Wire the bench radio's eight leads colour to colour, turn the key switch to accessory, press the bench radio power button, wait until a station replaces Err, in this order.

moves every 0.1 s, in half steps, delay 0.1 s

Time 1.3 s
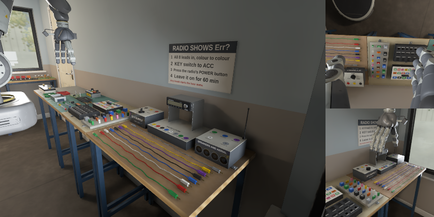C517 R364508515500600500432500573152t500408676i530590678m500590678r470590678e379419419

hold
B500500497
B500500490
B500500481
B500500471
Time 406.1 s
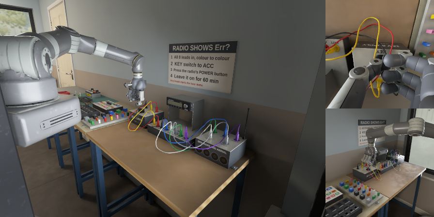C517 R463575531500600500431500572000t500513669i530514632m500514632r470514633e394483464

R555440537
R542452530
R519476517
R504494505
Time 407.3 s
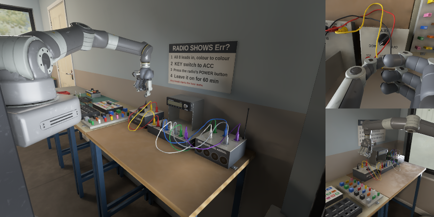C517 R474562538500600500431500573000t500501676i530514632m500514632r470514633e409480465

R512498471505508496500
R523496440512516494500
R528494421516520492500e429474488
R533494414516522489500e433478486
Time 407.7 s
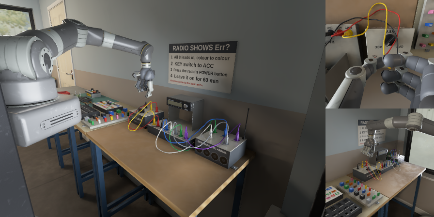C517 R479561528504600508439496579000t500501676i530514632m500514632r470514633e398476463

R535496411516524489500e439480484
R537496400519526489500e445482483
R541494390520530487500e452482484
R545494386520530487500e461484485
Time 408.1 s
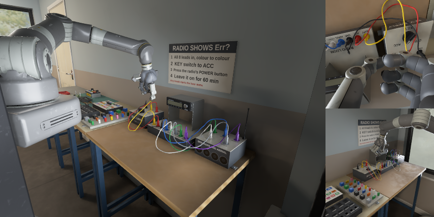C517 R487560506515597521455488589000t500501676i530514632m500514632r470514633e386471459

R545498386520530487500e471488488
R544498387519530489500e482490491
R546498394519528489500e498492496
R561504413514522491500e530500507
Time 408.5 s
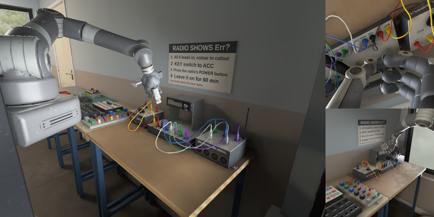C517 R497559482529590531474476594000t500501676i530514632m500514632r470514633e383468457

R581510436508516493500e564508519
R600518461502508497500e592516525
R603522481e604522522
R588516494e587522514
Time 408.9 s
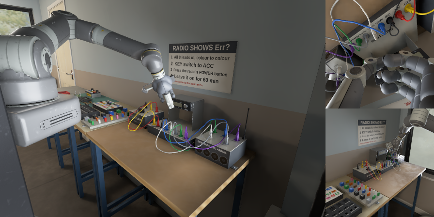C517 R518562472534588532480473594000t500501676i530514632m500514632r470514633e401470462

R564508506e561518509
R538502516e534514506
R523500520
R513500515
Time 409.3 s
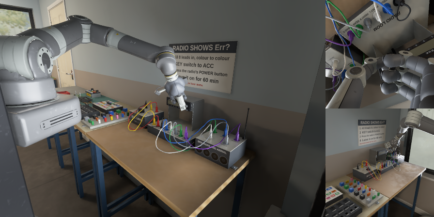C517 R528564475534588532480473594000t500501676i530514632m500514632r470514633e411473463

R510500507
R508500506
R507500508
R507500508
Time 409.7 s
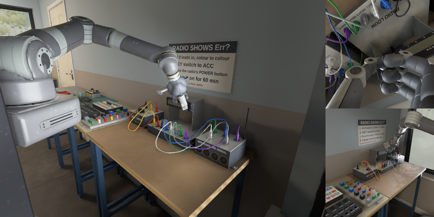C517 R530564476534588532480473594000t500500676i530514632m500514632r470514633e413474463

R508500509
hold
hold
hold
R500500500
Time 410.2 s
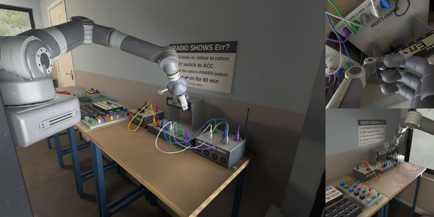C517 R530564476534589532480474594000t500500676i530514632m500514632r470514633e413474463

R490500490
R477496480498496499500
R465486470497492498500e470490497
R452470461495484494500e452484494
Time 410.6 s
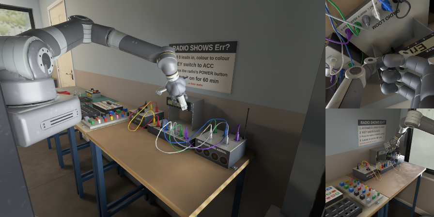C517 R527563473534588532478474594000t500500676i530514632m500514632r470514633e409472463

R441456455490474490500e443478489
R433444449486466489500e434472485
R430438447484462488500e429472481
R429438448485462486500e427476477
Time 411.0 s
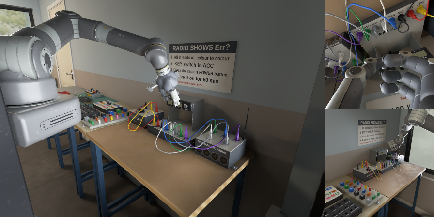C517 R516554464534588532460482590000t500500676i530514632m500514632r470514633e398468460

R432440448485464486500e430482477
R441448455486468489500e440488479
R454460465488474493500
R475478481492486497500
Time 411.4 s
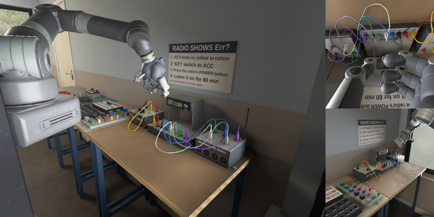C517 R501541453535588533436497577000t500500676i530514632m500514632r470514633e383464455

hold
hold
hold
Rt500499501i500500501m500500501
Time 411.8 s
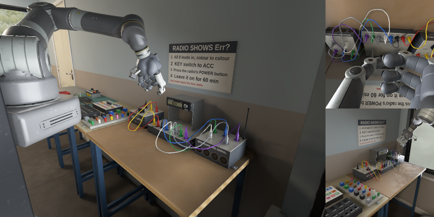C517 R497538451534588532431500573000t500500676i530514632m500514632r470514633e379463454

Rt500487506i500508516m500504514r500508516
Rt500457510i500540539m500525537r500540539
Rt500435507i500579538m500556545r500579538
Rt500424496i500591512m500567530r500591512
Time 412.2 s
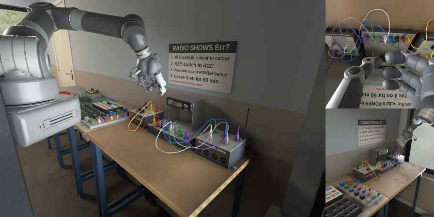C517 R497538451534588532431500573009t500487681i530524652m500520649r470524652e380463454

Rt500442491i500567489m500547510r500570488
Rt500464490i500532485m500525498r500538481
Ri500512492r500515489
Ri500507495
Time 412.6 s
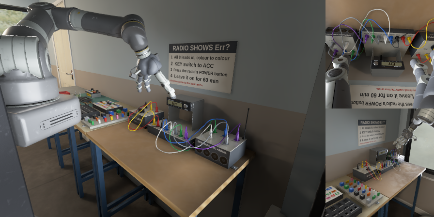C517 R497538451534588532431500573152t500411678i530617662m500587679r470622659e380463454

Ri500505496
Ri500505496r500502498
Ri500503498
hold
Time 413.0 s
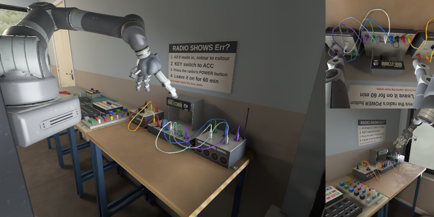C517 R497538451534588532431500573152t500408676i530624657m500590678r470623659e380463454

Rr500503497
hold
hold
hold
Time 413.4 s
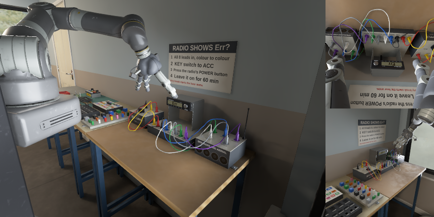C517 R497538451534588532431500573152t500407676i530625657m500590678r470622659e380463454

hold
hold
hold
hold
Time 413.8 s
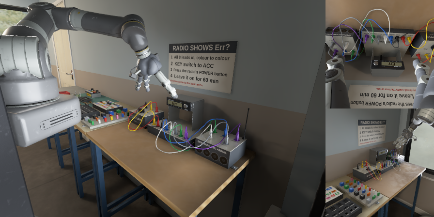C517 R497538451534588532431500573152t500407676i530625657m500590678r470622659e380463454

hold
hold
hold
hold
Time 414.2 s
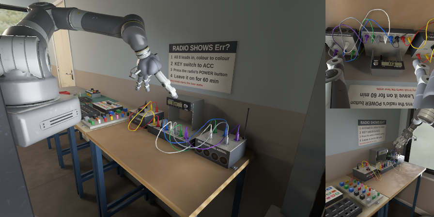C517 R497538451534588532431500573152t500407676i530625657m500590678r470622659e380463454

hold
hold
hold
hold
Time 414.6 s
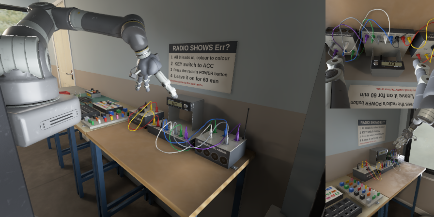C517 R497538451534588532431500573152t500407676i530625657m500590678r470622659e380463454

hold
hold
hold
hold
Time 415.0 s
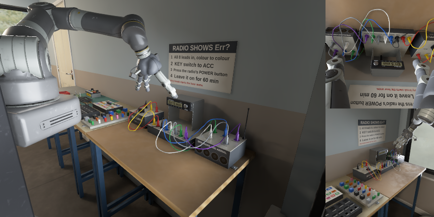C517 R497538451534588532431500573152t500407676i530625657m500590678r470622659e380463454

hold
hold
hold
hold
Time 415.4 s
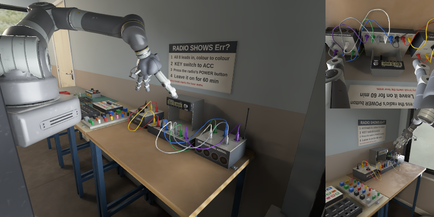C517 R497538451534588532431500573152t500407676i530625657m500590678r470622659e380463454

hold
hold
hold
hold
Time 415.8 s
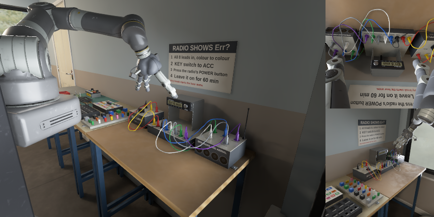C517 R497538451534588532431500573152t500407676i530625657m500590678r470622659e380463454

hold
hold
hold
hold
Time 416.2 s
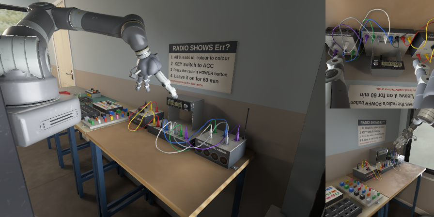C517 R497538451534588532431500573152t500407676i530625657m500590678r470622659e380463454

hold
hold
hold
hold
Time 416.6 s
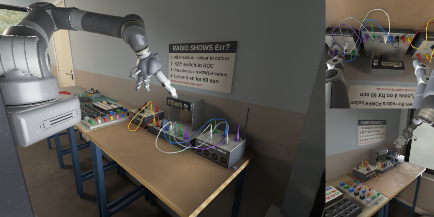C517 R497538451534588532431500573152t500407676i530625657m500590678r470622659e380463454

hold
hold
hold
hold
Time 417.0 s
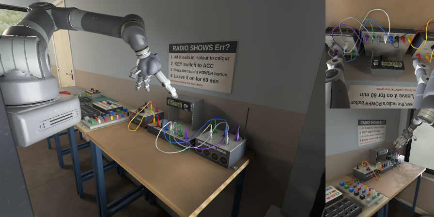C517 R497538451534588532431500573152t500407676i530625657m500590678r470622659e380463454

hold
hold
hold
hold
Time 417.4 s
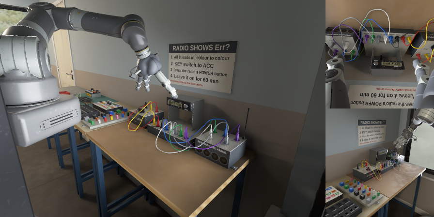C517 R497538451534588532431500573152t500407676i530625657m500590678r470622659e380463454

hold
hold
hold
hold
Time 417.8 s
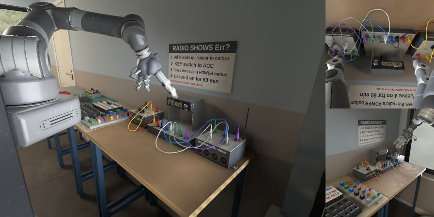C517 R497538451534588532431500573152t500407676i530625657m500590678r470622659e380463454

hold
hold
hold
hold
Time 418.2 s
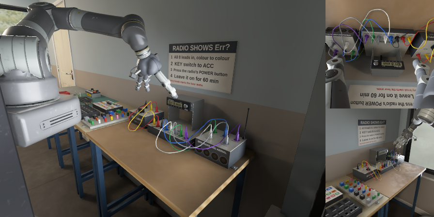C517 R497538451534588532431500573152t500407676i530625657m500590678r470622659e380463454

hold
hold
hold
hold
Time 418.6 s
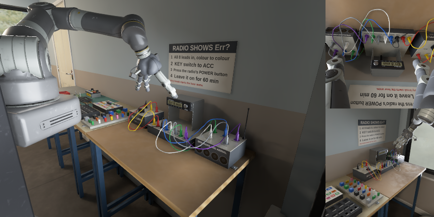C517 R497538451534588532431500573152t500407676i530625657m500590678r470622659e380463454

hold
hold
hold
hold
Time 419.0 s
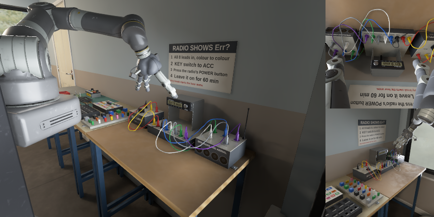C517 R497538451534588532431500573152t500407676i530625657m500590678r470622659e380463454

hold
hold
hold
hold
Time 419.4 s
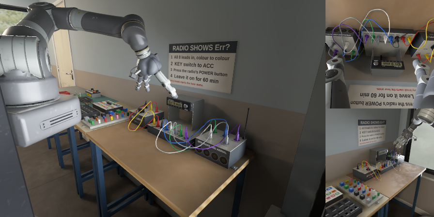C517 R497538451534588532431500573152t500407676i530625657m500590678r470622659e380463454

hold
hold
hold
hold
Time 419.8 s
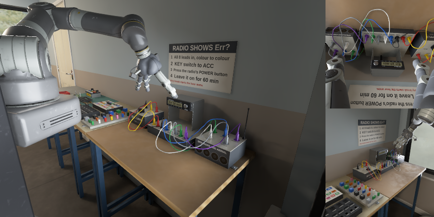C517 R497538451534588532431500573152t500407676i530625657m500590678r470622659e380463454

hold
hold
hold
hold
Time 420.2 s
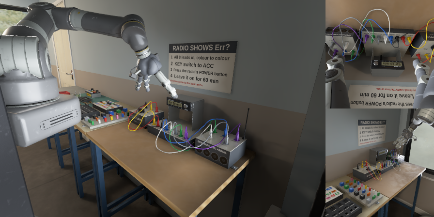C517 R497538451534588532431500573152t500407676i530625657m500590678r470622659e380463454

hold
hold
hold
hold
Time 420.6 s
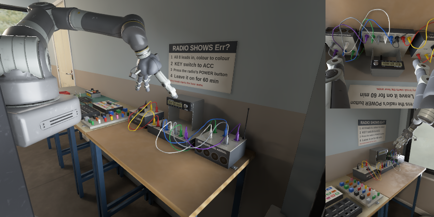C517 R497538451534588532431500573152t500407676i530625657m500590678r470622659e380463454

hold
hold
hold
hold
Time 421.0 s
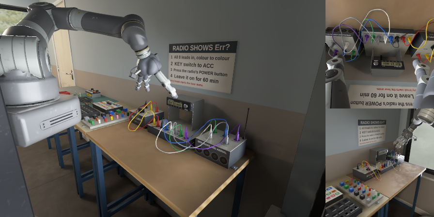C517 R497538451534588532431500573152t500407676i530625657m500590678r470622659e380463454

hold
hold
hold
hold
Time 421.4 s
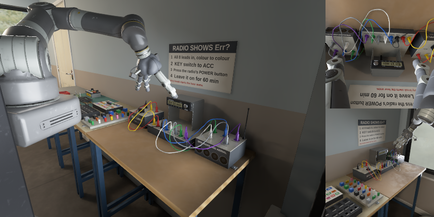C517 R497538451534588532431500573152t500407676i530625657m500590678r470622659e380463454

hold
hold
hold
hold
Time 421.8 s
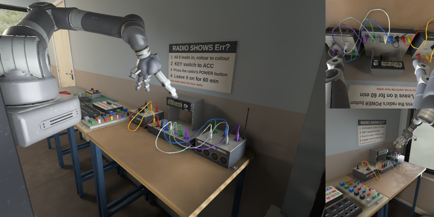C517 R497538451534588532431500573152t500407676i530625657m500590678r470623659e380463454

hold
hold
hold
hold
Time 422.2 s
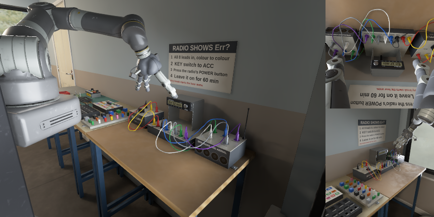C517 R497538451534588532431500573152t500407676i530625657m500590678r470623659e380463454

hold
hold
hold
hold
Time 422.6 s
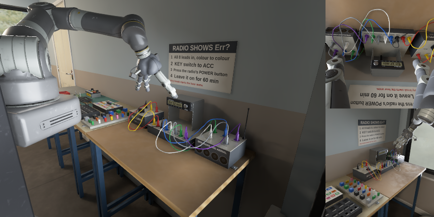C517 R497538451534588532431500573152t500407676i530625657m500590678r470623659e380463454

hold
hold
hold
hold
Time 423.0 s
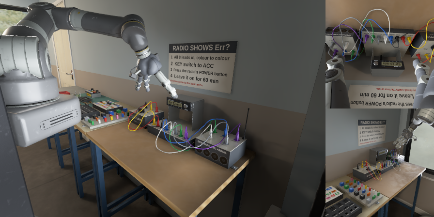C517 R497538451534588532431500573152t500407676i530625657m500590678r470623659e380463454

hold
hold
hold
hold
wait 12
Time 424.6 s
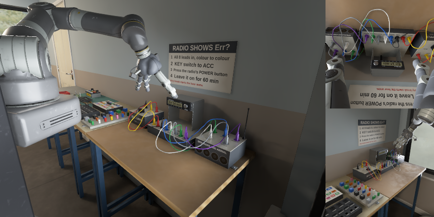C517 R497538451534588532431500573152t500407676i530625657m500590678r470623659e380463454

hold
hold
hold
hold
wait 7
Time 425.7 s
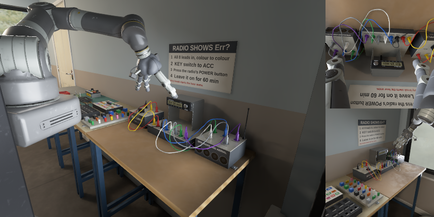C517 R497538451534588532431500573152t500407676i530625657m500590678r470623659e380463454

hold
hold
hold
hold
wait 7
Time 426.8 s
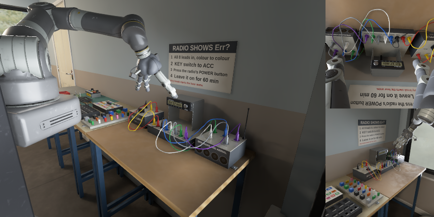C517 R497538451534588532431500573152t500407676i530625657m500590678r470623659e380463454

hold
hold
hold
hold
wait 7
